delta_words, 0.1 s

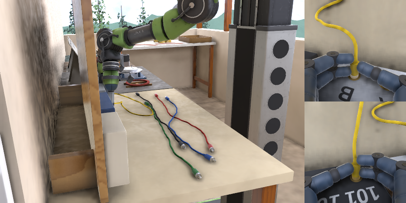R -213 332 1178, -2 97 -24, 33 -22 -92, 5, tips 0 -11 127, 12 10 130, -12 12 130. L -173 332 1036, -15 95 29, 19 31 -93, 5, tips 0 11 127, 12 -10 130, -12 -12 130. Base. Camera 395, -1 30 95, 100 3 0

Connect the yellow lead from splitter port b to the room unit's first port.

R left 10 up 1 near 3 tipaway 0 close 5t500515489i500487493m500487492 L left 11 up 1 near 2 tipaway 0 close 5t500485490i500513493m500514492 B500500500
